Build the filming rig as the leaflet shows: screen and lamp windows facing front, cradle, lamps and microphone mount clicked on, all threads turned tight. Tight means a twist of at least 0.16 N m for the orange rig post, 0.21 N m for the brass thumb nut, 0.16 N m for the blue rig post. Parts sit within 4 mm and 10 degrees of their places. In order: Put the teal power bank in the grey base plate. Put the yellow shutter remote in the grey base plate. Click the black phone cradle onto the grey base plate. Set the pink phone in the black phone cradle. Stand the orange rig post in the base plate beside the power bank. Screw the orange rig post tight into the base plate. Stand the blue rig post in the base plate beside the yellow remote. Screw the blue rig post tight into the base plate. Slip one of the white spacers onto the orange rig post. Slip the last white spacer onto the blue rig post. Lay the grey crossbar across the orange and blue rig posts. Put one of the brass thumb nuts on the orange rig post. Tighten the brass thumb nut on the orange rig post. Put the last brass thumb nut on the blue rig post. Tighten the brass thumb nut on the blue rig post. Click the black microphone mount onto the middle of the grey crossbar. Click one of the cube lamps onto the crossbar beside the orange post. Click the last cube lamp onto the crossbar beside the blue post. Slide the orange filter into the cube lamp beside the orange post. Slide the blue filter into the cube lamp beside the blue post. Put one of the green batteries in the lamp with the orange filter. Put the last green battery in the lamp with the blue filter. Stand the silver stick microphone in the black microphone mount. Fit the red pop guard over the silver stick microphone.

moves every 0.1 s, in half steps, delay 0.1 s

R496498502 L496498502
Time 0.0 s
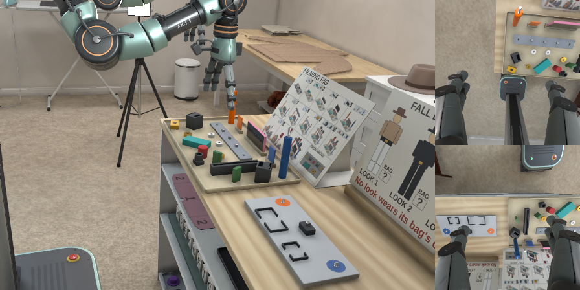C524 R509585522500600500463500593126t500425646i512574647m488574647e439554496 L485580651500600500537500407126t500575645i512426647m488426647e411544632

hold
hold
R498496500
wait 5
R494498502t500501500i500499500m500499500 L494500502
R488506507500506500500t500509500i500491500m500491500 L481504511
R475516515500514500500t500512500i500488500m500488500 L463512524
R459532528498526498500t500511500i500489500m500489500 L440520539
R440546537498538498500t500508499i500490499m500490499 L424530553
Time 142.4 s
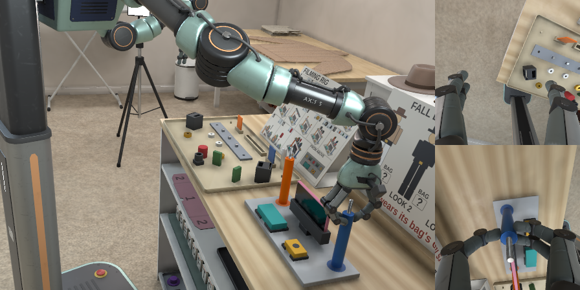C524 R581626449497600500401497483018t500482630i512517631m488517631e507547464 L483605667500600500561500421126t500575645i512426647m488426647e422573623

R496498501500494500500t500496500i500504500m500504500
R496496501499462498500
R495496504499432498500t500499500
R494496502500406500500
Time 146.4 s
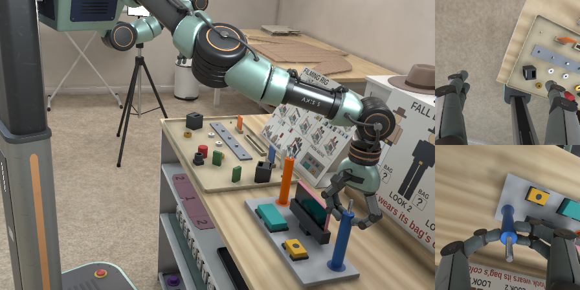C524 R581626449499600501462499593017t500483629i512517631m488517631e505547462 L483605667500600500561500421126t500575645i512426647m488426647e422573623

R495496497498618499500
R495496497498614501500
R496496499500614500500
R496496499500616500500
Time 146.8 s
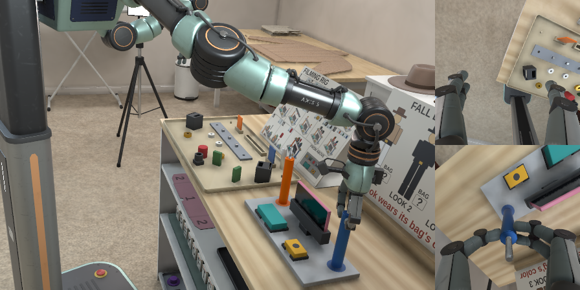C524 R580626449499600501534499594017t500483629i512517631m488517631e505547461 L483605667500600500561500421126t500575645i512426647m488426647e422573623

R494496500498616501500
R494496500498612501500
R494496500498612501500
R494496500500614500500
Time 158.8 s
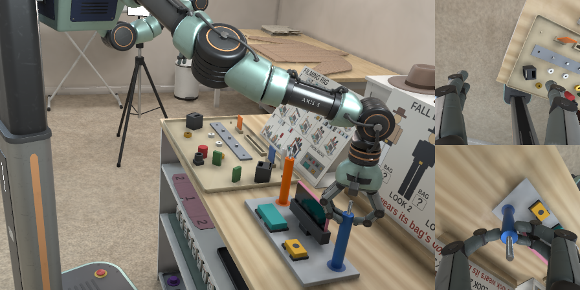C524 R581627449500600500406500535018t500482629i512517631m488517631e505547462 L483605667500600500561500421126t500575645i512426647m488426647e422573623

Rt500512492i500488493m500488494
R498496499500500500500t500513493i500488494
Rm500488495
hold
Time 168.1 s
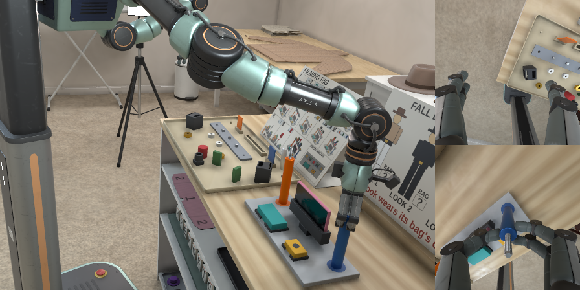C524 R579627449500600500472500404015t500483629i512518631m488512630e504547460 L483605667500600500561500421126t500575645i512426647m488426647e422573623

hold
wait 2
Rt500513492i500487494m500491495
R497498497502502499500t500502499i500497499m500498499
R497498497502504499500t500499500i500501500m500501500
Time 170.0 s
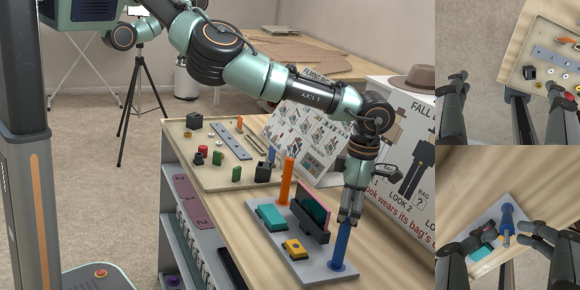C524 R580620449500600501471501404028t500477629i512522631m488521630e502542456 L483605666500600500561500421126t500575645i512426647m488426647e422573623

R494434502
R494454502
R496476501
R496490501
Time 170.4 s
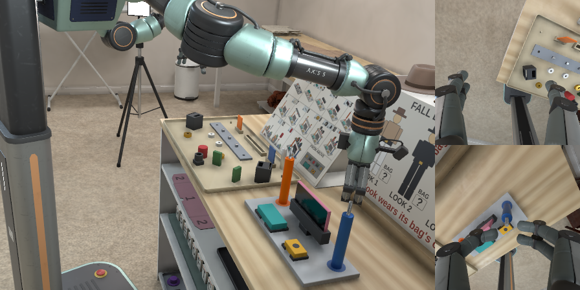C524 R580610449500600499471499404028t500477629i512522631m488521630e501534451 L483605666500600500561500421126t500575645i512426647m488426647e422573623

hold
hold
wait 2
R494496500
hold
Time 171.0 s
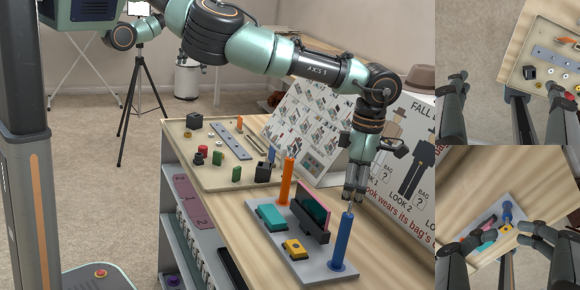C524 R580610449500600500471500404028t500477629i512522631m488521630e501533450 L483605666500600500561500421126t500575645i512426647m488426647e422573623

R496496499
R496496499
hold
hold
B500504500
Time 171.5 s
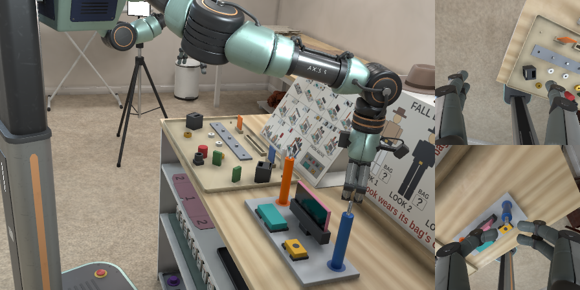C524 R579610449500600500471500404028t500477629i512522631m488521630e501533450 L483605666500600500561500421126t500575645i512426647m488426647e422573623

B500514500
B499528500
B499542501
B499553501
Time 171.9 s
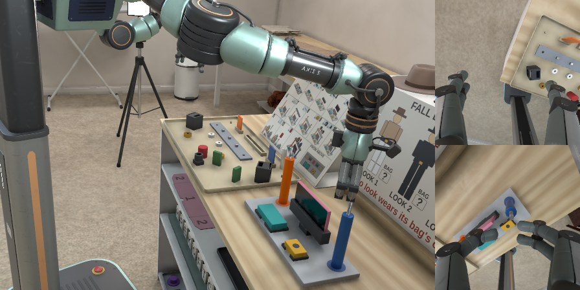C524 R574611456500600500471500404028t500477629i512522631m488521630e495533458 L477605674500600501561501421126t500575645i512426647m488426647e415574631

B499559501
B499559501
B499556501
B499549500
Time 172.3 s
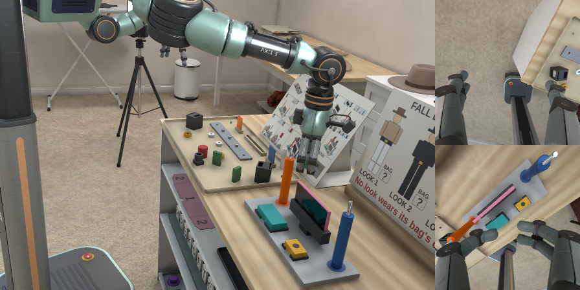C524 R557609478500600499472500404028t500477629i512522631m488521630e479533479 L459605696501600500562500421126t500575645i512426647m488426647e399573651

B499538500
B500524500
hold
hold
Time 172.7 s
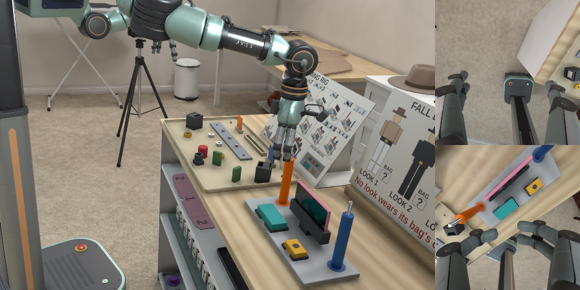C524 R549609488501600499471499404028t500477629i512522631m488521630e472533488 L452605705501600500562499421126t500575645i512426647m488426647e392573660

hold
hold
hold
hold
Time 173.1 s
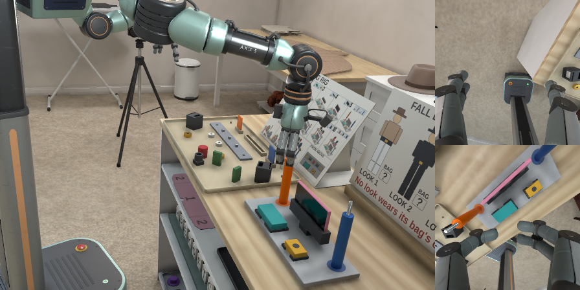C524 R551611485500600500471500404028t500477629i512522631m488521630e472533487 L454605702500600500562500421126t500575645i512426647m488426647e392573659

hold
hold
hold
hold
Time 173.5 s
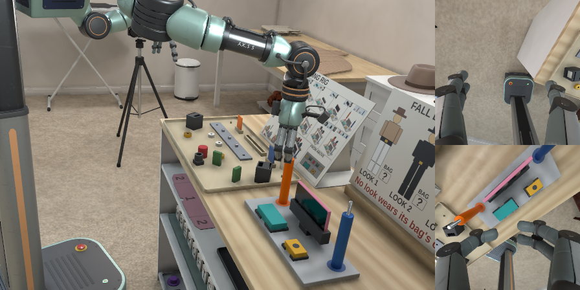C524 R550610486500600500471500404028t500477629i512522631m488521630e472533487 L453605704500600500562500421126t500575645i512426647m488426647e392573659

R492500510
R487502527500498500500
R480508547
R474514563500496500500
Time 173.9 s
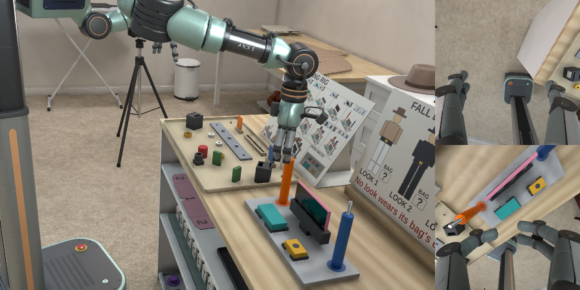C524 R549611491500600500472500404028t500477629i512522631m488521630e471533486 L453605703500600500562500421126t500575645i512426647m488426647e392573659

R468520581500494500500
R466524594500494500500m500501500
R461528606502494499500
R459530615502492499500
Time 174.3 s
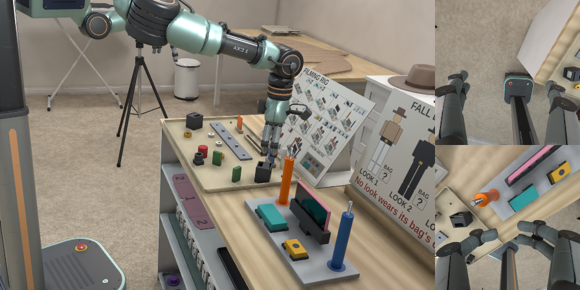C524 R542617511500600500477500403028t500477629i512522631m488522630e469537486 L453605703500600500562500421126t500575645i512426647m488426647e392573659

R459530615500492500500
R461530614500492500500t500499500
R461530613500494500500
R459532615502492499500
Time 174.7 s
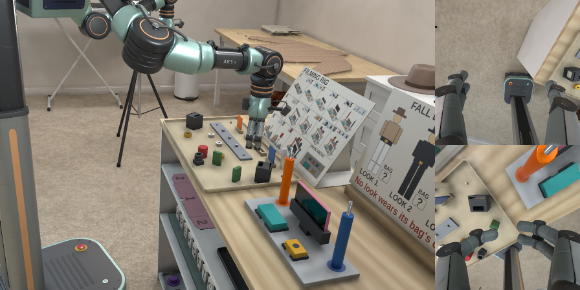C524 R534625536500600499482499402029t500477629i512522631m488522630e465556496 L453605703500600500562500421126t500575645i512426647m488426647e392573659

R461530613502492499500
R459532615500492500500
R460532617500492500500
R461530614500494500500
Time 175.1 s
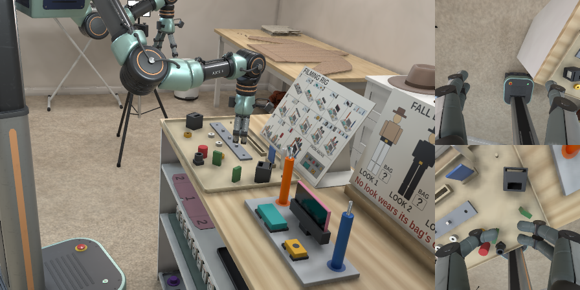C524 R525633564500600500489500401029t500476629i512522631m488522630e460574516 L453605703500600500562500421126t500575645i512426647m488426647e392573659

R461532614500494500500
R461532613500492500500
R459532615499492498500
R459532615499492498500t500499500i500501499m500501500
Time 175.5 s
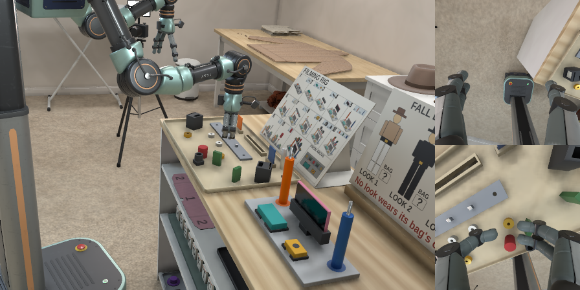C524 R518639585500600500493500400029t500476629i512522631m488522630e453584540 L453605703500600500562500421126t500575645i512426647m488426647e392573659

R461530613500492500500
R462530610502492499500i500501500
R464528601502494499500
R467526592500494500500
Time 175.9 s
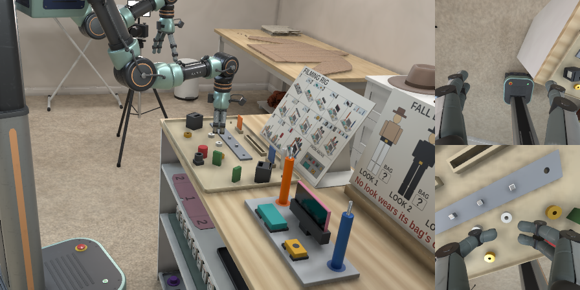C524 R510646609500600500499500400031t500475629i512523631m488523631e447585561 L453605704500600500562500421126t500575645i512426647m488426647e392574659

R475524573
R479522553499498498500
R488516530499498498500 L498498499
R494510516
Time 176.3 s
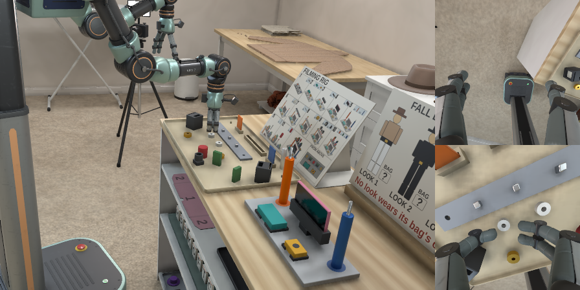C524 R506651622500600499501499400031t500475629i512524631m488523631e445582571 L453605704500600500562500421126t500575645i512426647m488426647e392574659

R497504505500500500500
hold
R498498499
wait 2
R499498498
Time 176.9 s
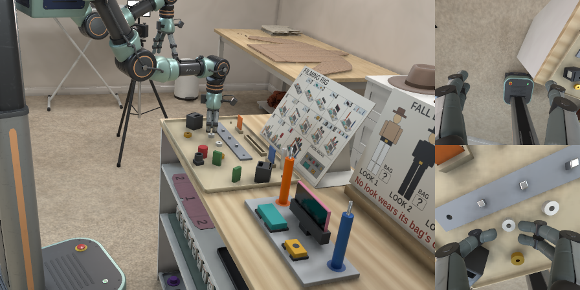C524 R506652623500600499501499400031t500475629i512524631m488523631e445582572 L453605704500600500562500421126t500575645i512426647m488426647e392574659

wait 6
R502500499
hold
hold
hold
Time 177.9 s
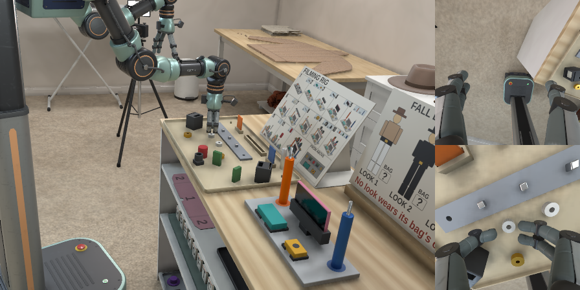C524 R506652623500600499501499400031t500475629i512524631m488523631e446581572 L453605704500600500562500421126t500575645i512426647m488426647e392574659

hold
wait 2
R498510499
R497522497t500505500i500496500m500496500
R497524497498500499500i500495500m500490500
